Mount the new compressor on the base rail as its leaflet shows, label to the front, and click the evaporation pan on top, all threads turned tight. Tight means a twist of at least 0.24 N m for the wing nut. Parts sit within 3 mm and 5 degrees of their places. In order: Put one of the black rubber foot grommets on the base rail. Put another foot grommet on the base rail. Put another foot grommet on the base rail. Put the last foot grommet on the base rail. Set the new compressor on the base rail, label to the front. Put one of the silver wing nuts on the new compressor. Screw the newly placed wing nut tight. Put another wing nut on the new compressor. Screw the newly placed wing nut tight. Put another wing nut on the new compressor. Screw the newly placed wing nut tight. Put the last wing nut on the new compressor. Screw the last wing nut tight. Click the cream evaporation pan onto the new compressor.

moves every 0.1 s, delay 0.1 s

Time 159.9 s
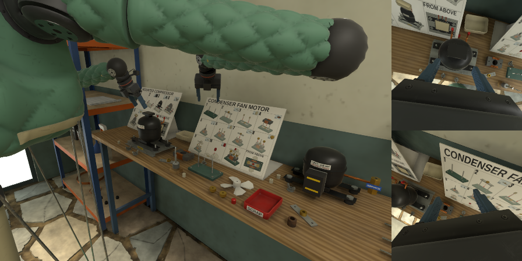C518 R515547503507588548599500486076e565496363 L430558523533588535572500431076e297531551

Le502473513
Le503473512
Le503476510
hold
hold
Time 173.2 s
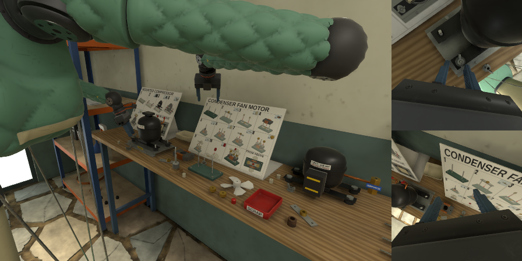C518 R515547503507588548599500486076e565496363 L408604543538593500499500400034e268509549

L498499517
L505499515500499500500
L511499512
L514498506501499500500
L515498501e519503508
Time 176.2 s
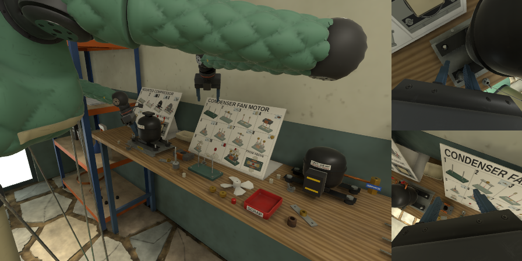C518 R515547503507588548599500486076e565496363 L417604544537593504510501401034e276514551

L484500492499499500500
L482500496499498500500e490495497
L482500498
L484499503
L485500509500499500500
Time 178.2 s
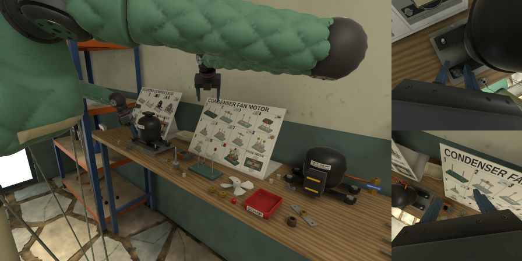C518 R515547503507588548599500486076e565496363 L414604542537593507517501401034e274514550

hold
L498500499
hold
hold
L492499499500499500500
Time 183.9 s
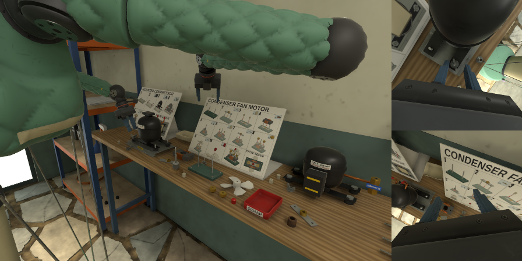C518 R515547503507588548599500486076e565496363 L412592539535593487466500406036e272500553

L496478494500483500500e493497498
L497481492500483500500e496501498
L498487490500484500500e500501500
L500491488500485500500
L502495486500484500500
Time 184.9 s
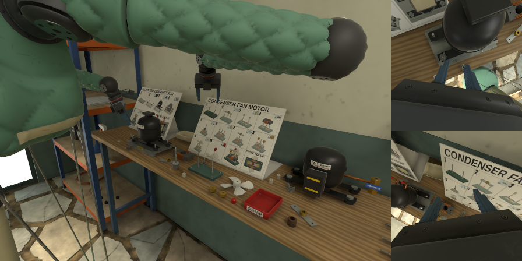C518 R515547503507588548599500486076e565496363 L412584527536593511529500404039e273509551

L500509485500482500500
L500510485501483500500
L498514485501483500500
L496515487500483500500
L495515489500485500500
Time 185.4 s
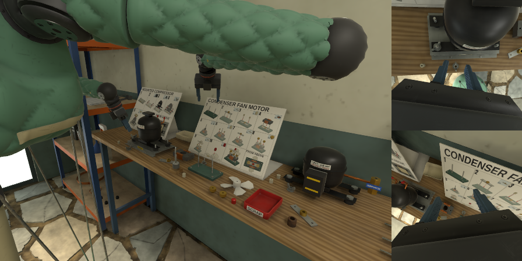C518 R515547503507588548599500486076e565496363 L412591519530593523559500419039e279521549

L495513491500488500500e509514498
L496507494500493500500e507507500
L498501498
hold
hold
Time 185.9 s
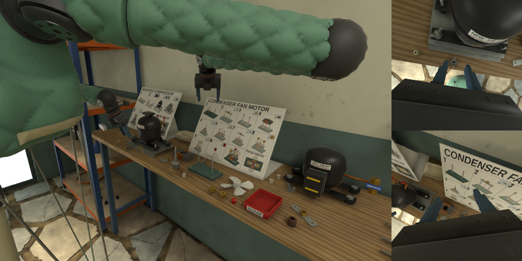C518 R515547503507588548599500486076e565496363 L411595516527593527571500429039e281525549

L499507501
L499514502
L499518502
L499518502
L499517502
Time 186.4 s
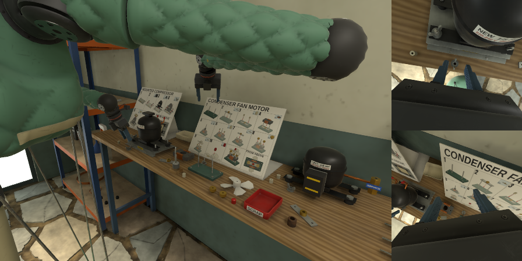C518 R515547503507588548599500486076e565496363 L411603517527593526571500429039e281528547

L499517502
L499516500e504504499
L499514500
L499512501
L499511500
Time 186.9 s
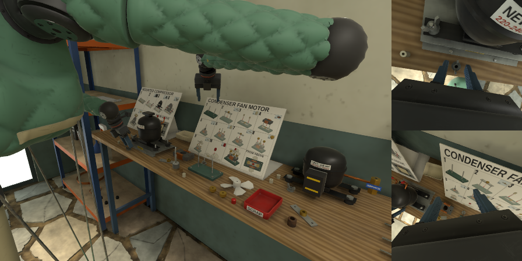C518 R515547503507588548599500486076e565496363 L411612518527593527570500429039e282531546

L499506499
hold
hold
L498499500500500500461
hold
L499499500
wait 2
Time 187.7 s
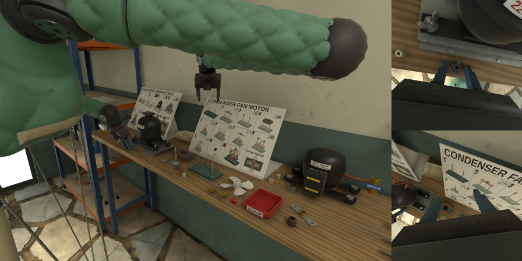C518 R515547503507588548599500486076e565496363 L411613518527593526570500429039e282532545

hold
hold
hold
L499498500
L499491499
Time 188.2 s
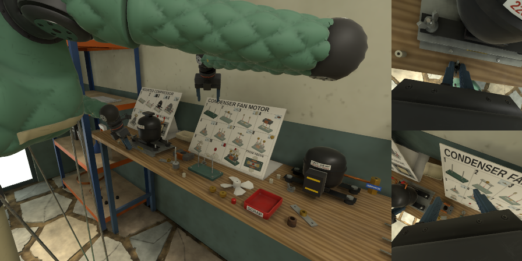C518 R515547503507588548599500486076e565496363 L411613518527593526570500429014e282532545

L498484499
L498479499
L497474498e501489506
L496472497e501487507
L496473496e500487506
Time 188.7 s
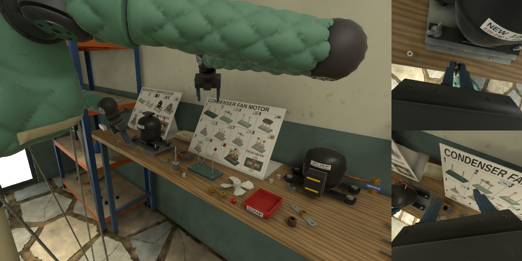C518 R515547503507588548599500486076e565496363 L411602517527593526570500429014e280527547

L497477497
L497484497
L497491498
hold
hold
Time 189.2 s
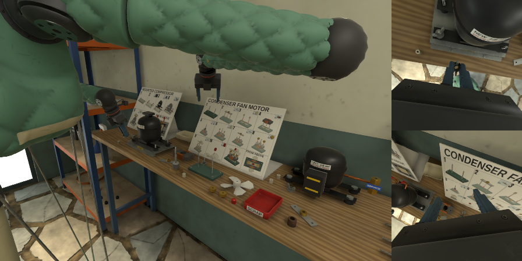C518 R515547503507588548599500486076e565496363 L410595516527593526570500429014e280524548

hold
Le501505498
Le497513493
L499499499e495519488
Le495521486
L499499500e495522486
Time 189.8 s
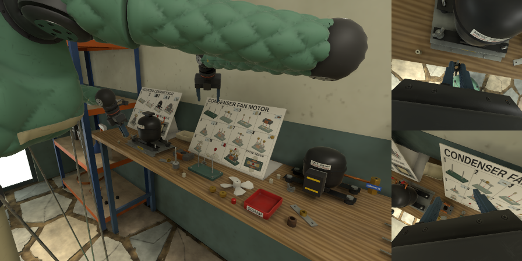C518 R515547503507588548599500486076e565496363 L410595516526593526570500429014e277531544

Le495521486
Le496521486
Le496521485
Le497521485
Le498521484
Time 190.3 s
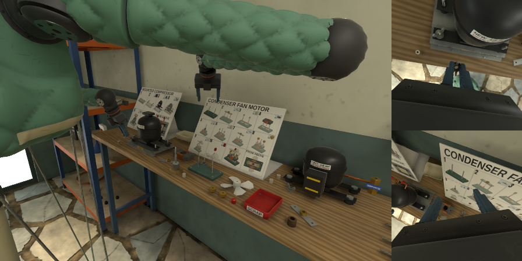C518 R515547503507588548599500486076e565496363 L410595517527593526570500429014e274543535

Le498522483
Le499521483
Le500521483
Le500521482
Le501519484
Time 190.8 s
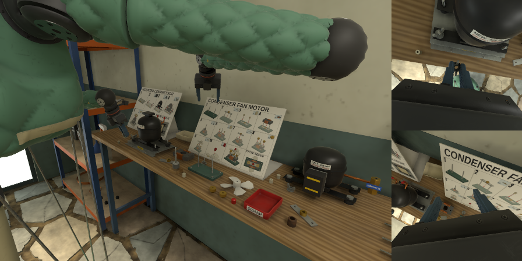C518 R515547503507588548599500486076e565496363 L410595517527593526570500429014e272554525

hold
hold
hold
L499497500
L500489503500503500500
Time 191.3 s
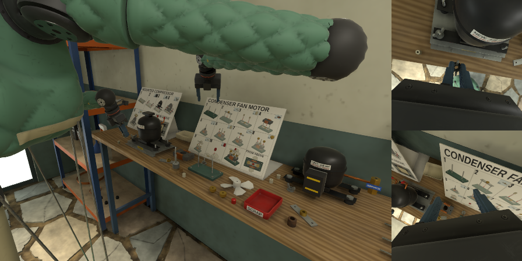C518 R515547503507588548599500486076e565496363 L410594517527593526570500429014e272557523

L502479508500507500500
L505468513500511500500
L507461516500514500500
L508456517500517500500
L508456517500519500500
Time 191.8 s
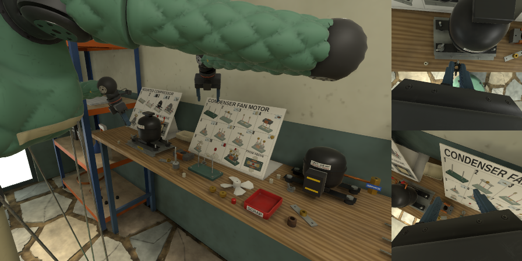C518 R515547503507588548599500486076e565496363 L413577524532593520553501415014e273547532

L507458516500519500500
L506460517499518499500
L506467522499518499500
L506476528500518500500
L505487529500516500500
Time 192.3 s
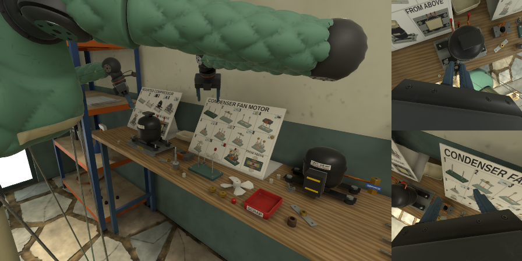C518 R515547503507588548599500486076e565496363 L418559536537593508520500402014e275533542

L504497528500514499500
L503509526500515499500
L503520525500517500500
L502531520500518500500
L502538513501518500500
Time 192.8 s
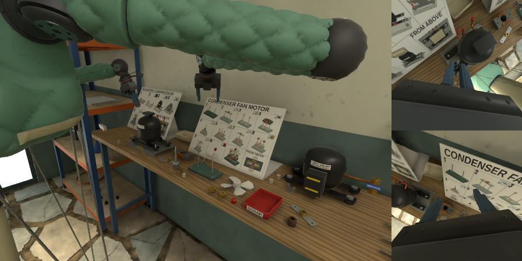C518 R515547503507588548599500486076e565496363 L420566550537593495489499401014e275531543

L502542510501518499500
L502543510500518500500
L501544511500517500500
L501539510500515500500
L500531507501511500500
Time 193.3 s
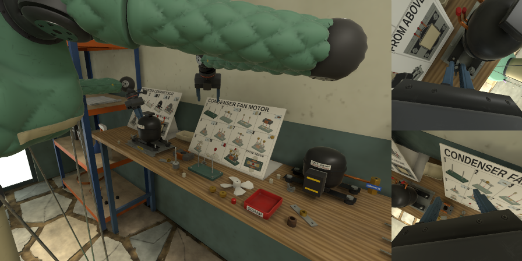C518 R515547503507588548599500486076e565496363 L422590556534593483457499410014e279537541

L500520504501507500500
L499509502
L499502500
hold
hold
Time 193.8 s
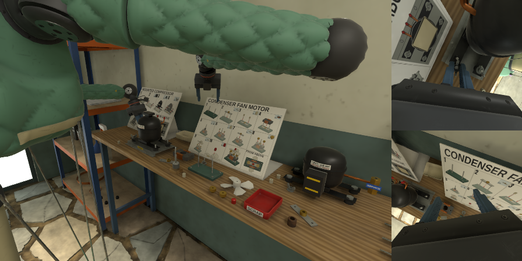C518 R515547503507588548599500486076e565496363 L422596557533593482451500413014e280539541

L505501497
L511504494
L510507493
L506508495
L502508498500500499500
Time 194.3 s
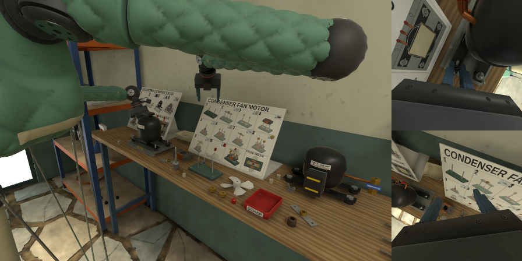C518 R515547503507588548599500486076e565496363 L426600555532593482451500413014e284542541

L500508499
L499508500
L499507500
L499504499
hold
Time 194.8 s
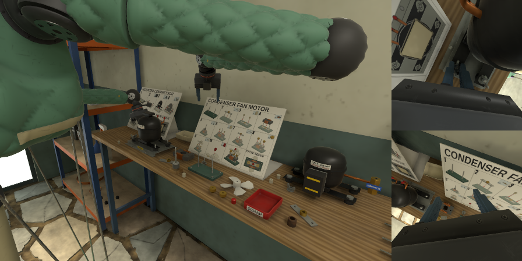C518 R515547503507588548599500486076e565496363 L426604555533593482451500413014e285543540

hold
L499499500500507500500
L499499499500515500500
L499499499500517500500
L499499499500517500500
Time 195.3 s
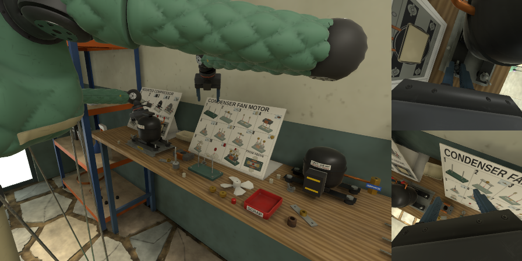C518 R515547503507588548599500486076e565496363 L426604555529593476437500422014e287542541

L499499499500517499500
L499499499500517499500
L499499499501517500500
L499499500501516500520
L499499500500510500500
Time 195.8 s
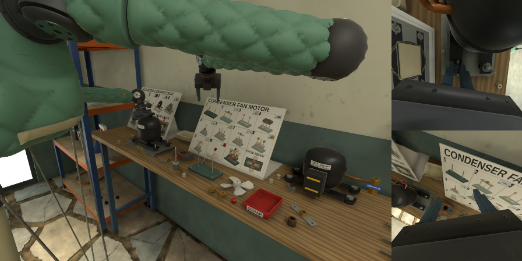C518 R515547503507588548599500486076e565496363 L426604554520593468416500446014e292540544

L499499500500504499500
hold
L499498500500499500500
L499498500500496500500
L499497501500492500500
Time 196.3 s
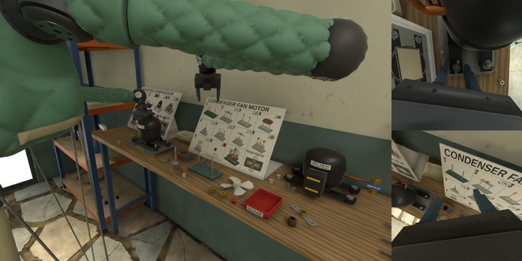C518 R515547503507588548599500486076e565496363 L426604555520593468415500447034e292540544

L499497503500488500500
L499497503500487500500
L499498502500489500500
L499498501500492499500
L499499500500495499500
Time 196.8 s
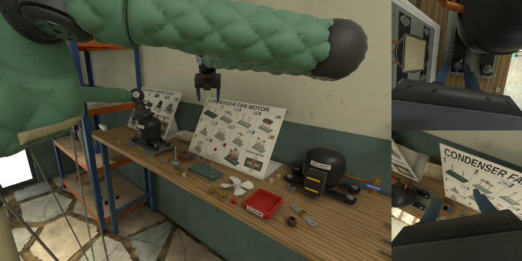C518 R515547503507588548599500486076e565496363 L426603556526593473428500431034e289541543

L499499500
hold
hold
L496498504
L493498508
L494499512
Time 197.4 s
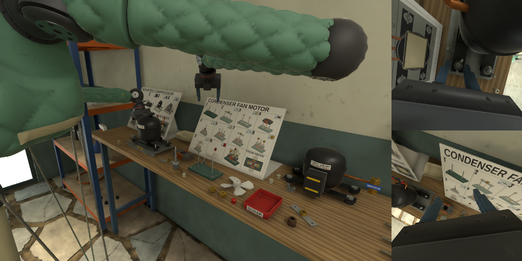C518 R515547503507588548599500486076e565496363 L426603558527593473429500429034e288541543

L499499514
L506499514
L511499511
L514499504
L515499496
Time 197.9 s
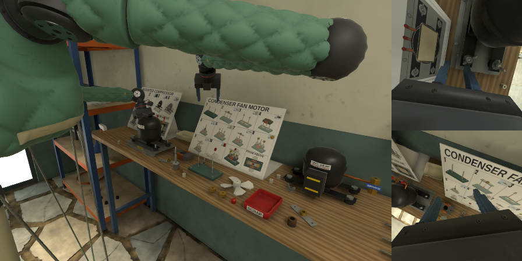C518 R515547503507588548599500486076e565496363 L428603564527592473429500429034e293541544

L514499491
L511498488
L508498485500499500500
L505499483
L499499484
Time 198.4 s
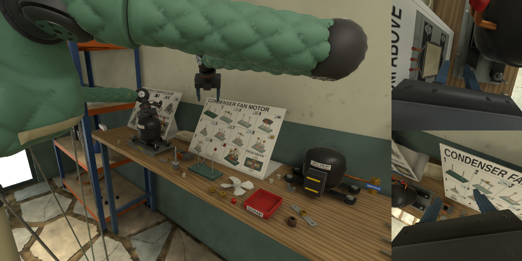C518 R515547503507588548599500486076e565496363 L435603559527593473430500429034e297543544

L492499486
L486499489
L483499493
L483500500
L485500507
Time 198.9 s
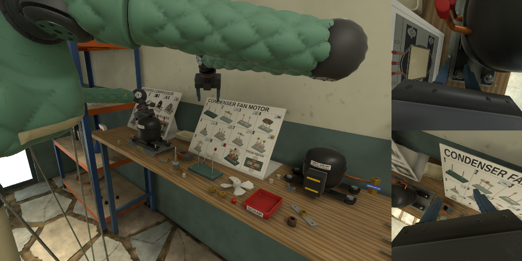C518 R515547503507588548599500486076e565496363 L430603554527593474430500429033e291542543

L486500511
L486500514
L492499515
L499498515
L506498514501499500500
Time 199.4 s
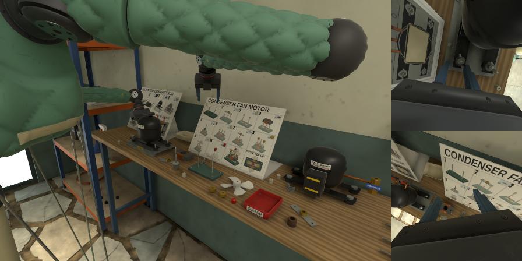C518 R515547503507588548599500486076e565496363 L425604560527592473430500429034e288540543

L511498511
L515498504
L516499497
L513499492
L511498488
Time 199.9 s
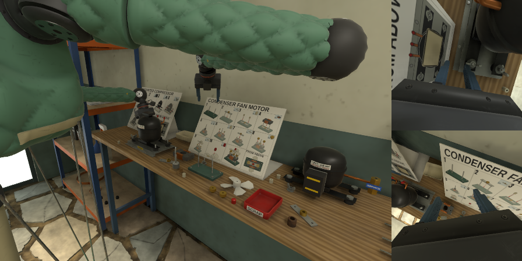C518 R515547503507588548599500486076e565496363 L432604563527593474430500428034e295541545

L509498485
L506499484
L499499484
L492499485
L487499489
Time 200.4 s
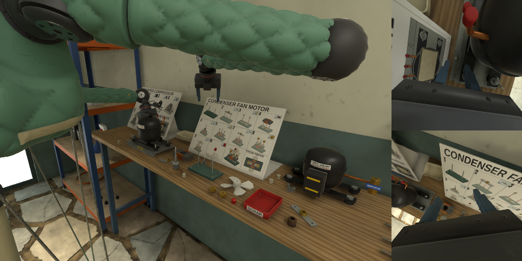C518 R515547503507588548599500486076e565496363 L435604556527593474430501428033e295543544

L483499494499499500500
L483500501
L484500507
L485500511
L486500513
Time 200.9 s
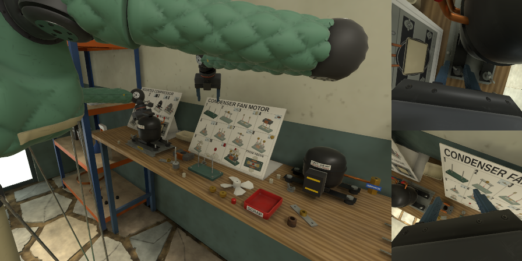C518 R515547503507588548599500486076e565496363 L427604556527593474431500428034e288541543

L492499515
L499498516
L506498515
L511498511
L515498504
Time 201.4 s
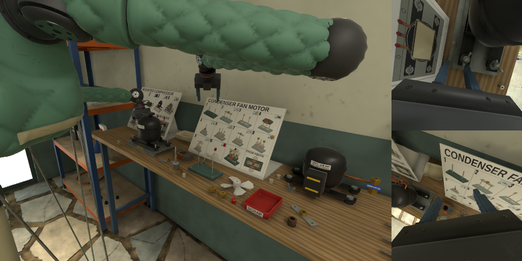C518 R515547503507588548599500486076e565496363 L426604563527593473431499428034e291541544

L515499497
L514499491
L512498488500499500500
L509498486
L506499484
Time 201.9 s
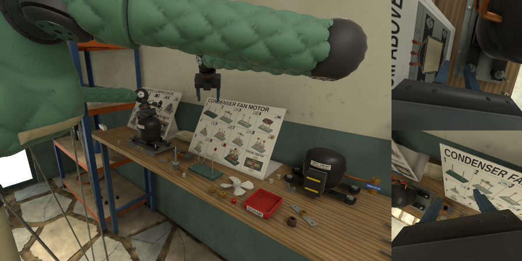C518 R515547503507588548599500486076e565496363 L434604561527593474431499427034e297542544

L499499483
L492499485
L486499489
L483499493
L483499500500499500500
